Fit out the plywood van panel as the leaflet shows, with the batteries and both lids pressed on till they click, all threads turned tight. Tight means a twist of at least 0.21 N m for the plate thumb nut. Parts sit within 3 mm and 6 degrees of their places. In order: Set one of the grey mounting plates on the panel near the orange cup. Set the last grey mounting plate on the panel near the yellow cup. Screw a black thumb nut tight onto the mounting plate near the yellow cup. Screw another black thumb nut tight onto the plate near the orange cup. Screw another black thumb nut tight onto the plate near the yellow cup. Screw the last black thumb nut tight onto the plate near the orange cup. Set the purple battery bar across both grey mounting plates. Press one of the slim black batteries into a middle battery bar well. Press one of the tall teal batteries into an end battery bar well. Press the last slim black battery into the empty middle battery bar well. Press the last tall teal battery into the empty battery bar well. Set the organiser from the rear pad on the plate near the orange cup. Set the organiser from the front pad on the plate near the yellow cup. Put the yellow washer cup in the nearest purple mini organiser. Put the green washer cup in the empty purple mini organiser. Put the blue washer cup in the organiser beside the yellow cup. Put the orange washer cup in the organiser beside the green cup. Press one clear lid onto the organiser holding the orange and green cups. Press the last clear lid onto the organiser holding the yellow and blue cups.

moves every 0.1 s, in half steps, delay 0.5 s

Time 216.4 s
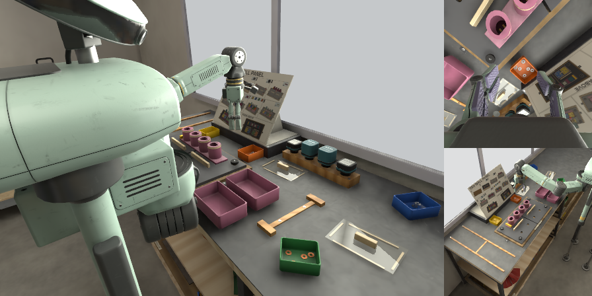C524 R517587493500600500533500594074e446552443

R600532516500538500500
R583528521502530499500
R560522522502522499500
R543518519501516497500
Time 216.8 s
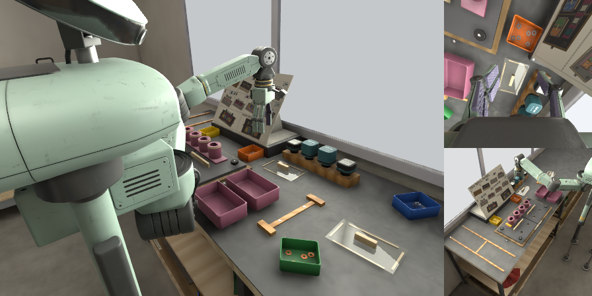C524 R540589487499600500563500577074e466554446

R523512512
hold
hold
hold
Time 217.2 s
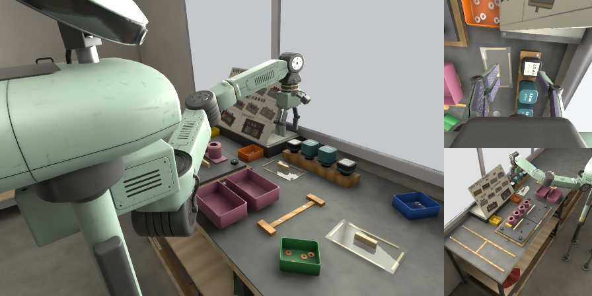C524 R561596491499600499583501556074e488558445

hold
hold
R501520502500498500500
R502542504500496500500
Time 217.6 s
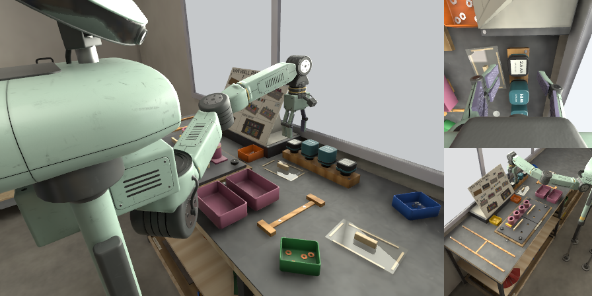C524 R564598492500600500585500553074e491559444

R502550504
R501548502
R500542500
R498536501
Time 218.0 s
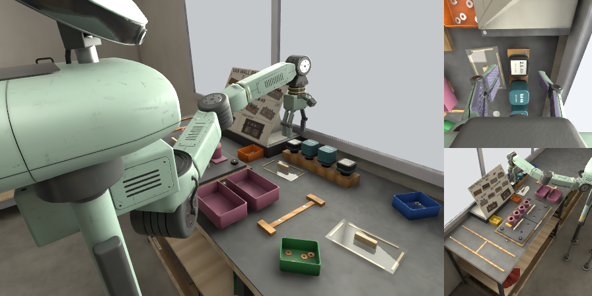C524 R564600492500600500584500554074e491560444

R498520501
hold
hold
R500500500500500500468
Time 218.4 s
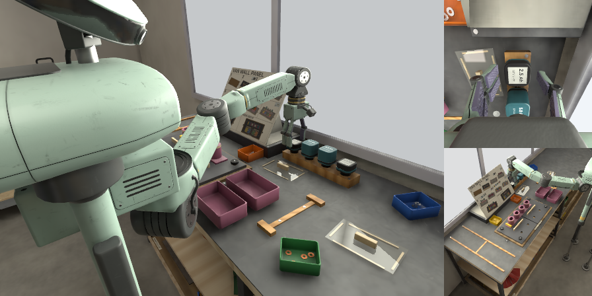C524 R564610493500600500583500555074e489565446

hold
hold
hold
hold
hold
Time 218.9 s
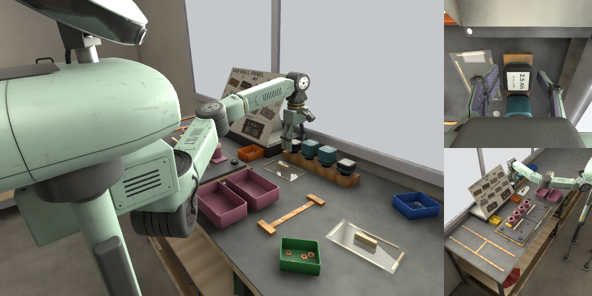C524 R564612493500600500583500555074e488566447

hold
hold
hold
hold
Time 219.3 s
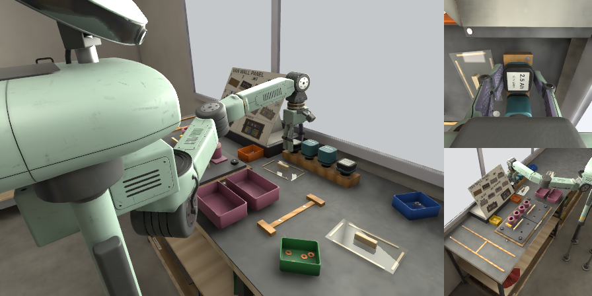C524 R564612493500600500583500555052e488566447

hold
hold
R502468499
R497434499
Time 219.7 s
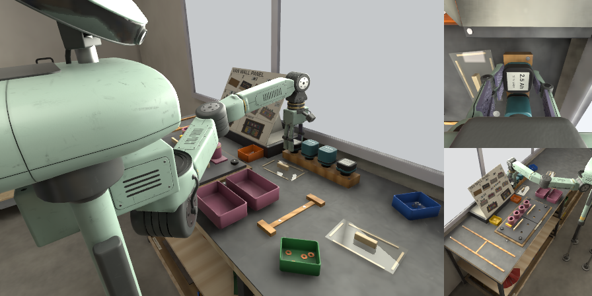C524 R564612493500600500583500555051e488566447

R476410491
R451404482
R423412477
R403424476
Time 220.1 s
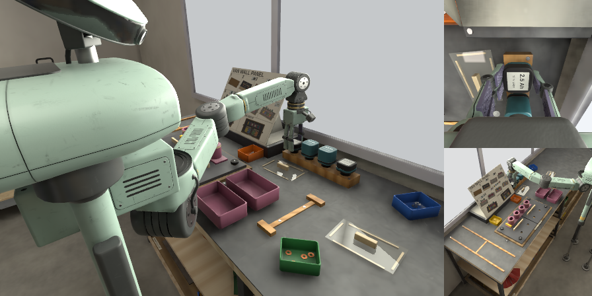C524 R564610493500600500583500555051e488565446

R392434485
R384444498
R380464514
R380486530
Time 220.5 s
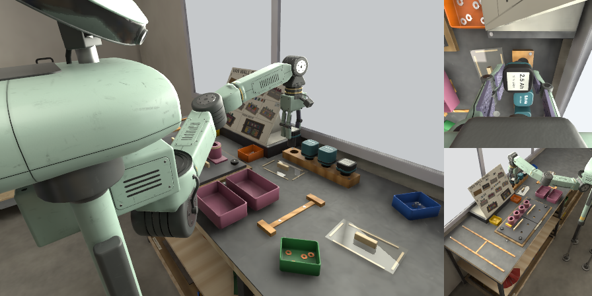C524 R557593490501600501583499555051e479555445

R380496545
R386498555
R391504562
R392510568
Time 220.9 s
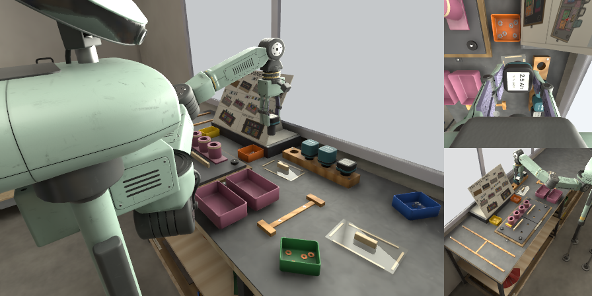C524 R534579488501600501583499555051e458550444

R395512571
R396510573
R395512571
R400512562
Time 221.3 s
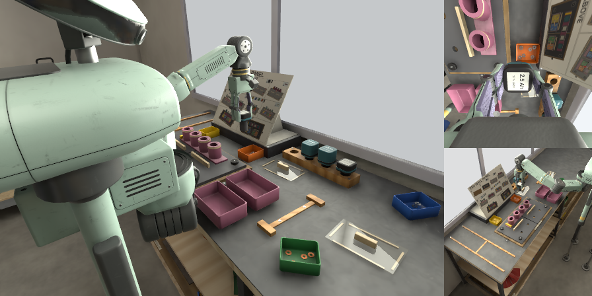C524 R508578498501600500584500555051e443551442

R407512553
R419514544
R441520530
R465524515
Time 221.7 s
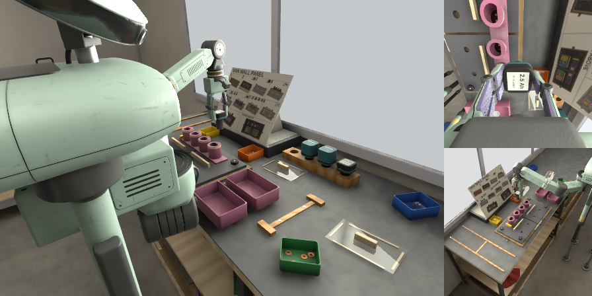C524 R485581513501600499583500555051e440553442

R483518507
hold
hold
hold
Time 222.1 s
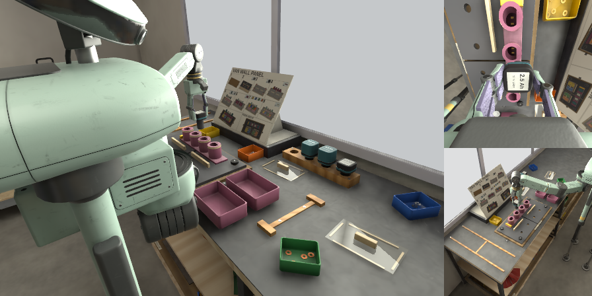C524 R464585524501600499583500555051e440555442

hold
hold
R500500500
R499504498
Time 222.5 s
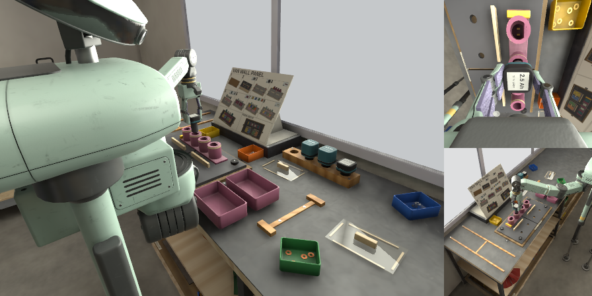C524 R462587524500600500583500555051e438556442

R499510498
R500510500
R500510500
R500510500
R499510498
R499510498
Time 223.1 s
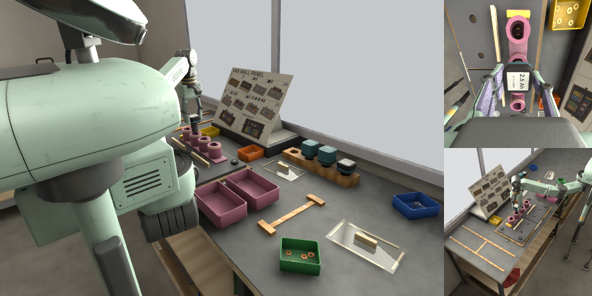C524 R462589524500600500583500555051e437556442

R500510500
R500510500
R500510500
R500510500
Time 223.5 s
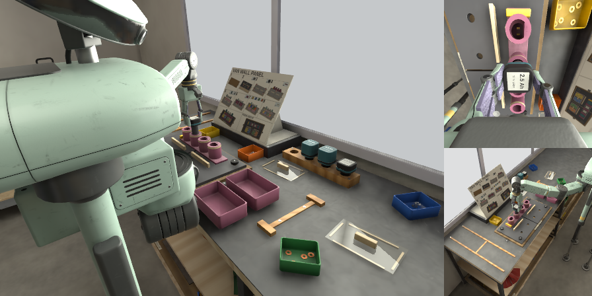C524 R462591524500600500583500555051e436558442

R500510500
R500510500
R500510500
R500510500
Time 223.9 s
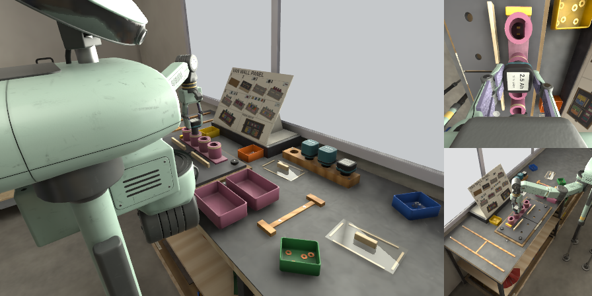C524 R462593524500600500583500555051e435559442

R500508500
R500508500
R500510500
R502510499
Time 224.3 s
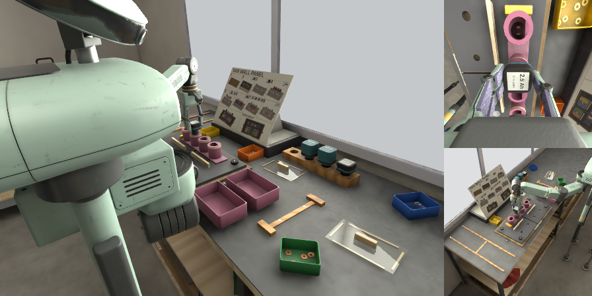C524 R462596524500600500583500555051e434560442

R502510499
R500510500
R500510500
R500510500
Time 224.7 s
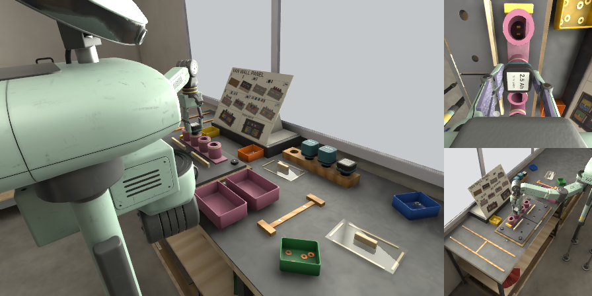C524 R462598524500600500583500555051e433561442

R500514500
R500518500
R500524500
R500528500
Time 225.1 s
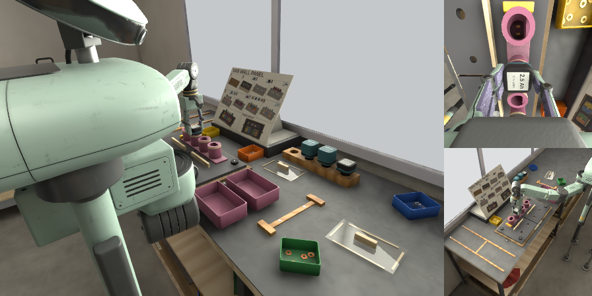C524 R462600524500600500583500555051e432562442

R500532500
R500536500
R501502502
hold
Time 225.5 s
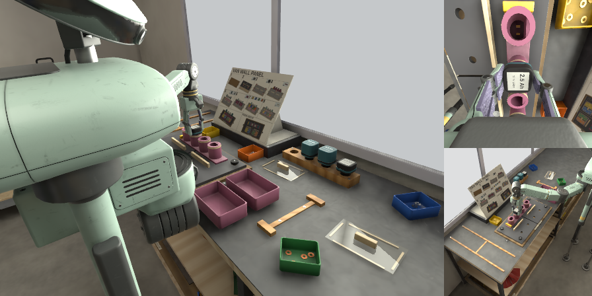C524 R462600524500600501583499555051e432563442

R500502500
hold
hold
hold
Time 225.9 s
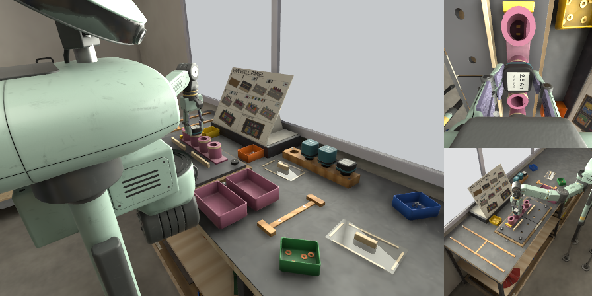C524 R462601524500600500583500555051e433563442

R501504497500500500515
hold
hold
hold
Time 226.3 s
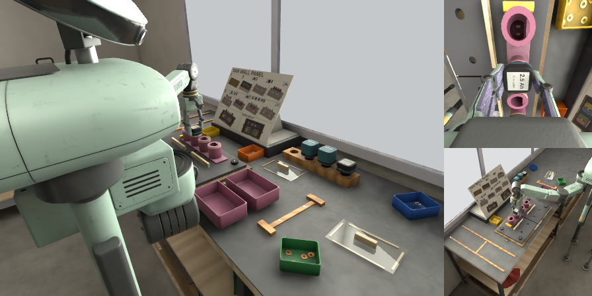C524 R462601524500600500583500555051e432563442

hold
hold
R500466500
R505432496500500500508
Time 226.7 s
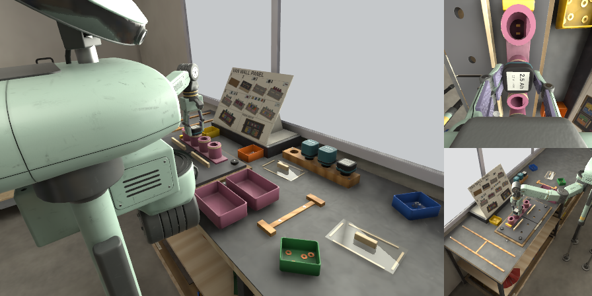C524 R462601524500600500583500555062e432563442

R530416478
R558428458
R584454442
R602482433
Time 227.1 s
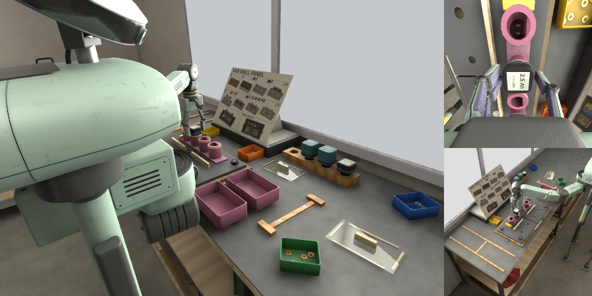C524 R462601524500600500583500555066e433562442

R607500430
R609504434
R612504437497500499500
R616506440
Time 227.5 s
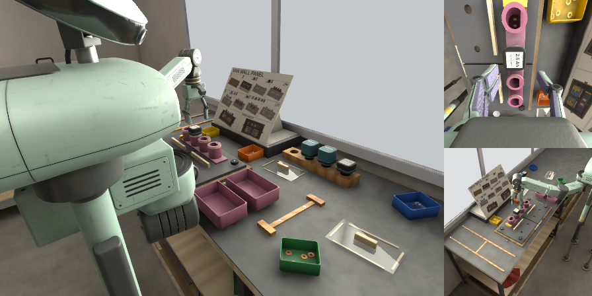C524 R471584518500600501583500555074e435554441

R621508442
R619510447
R620512451
R619514453
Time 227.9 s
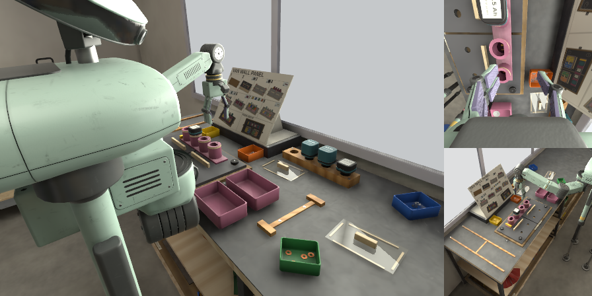C524 R494583504499600501583500555074e438553441

R621516457
R619516462
R620516466
R621516468
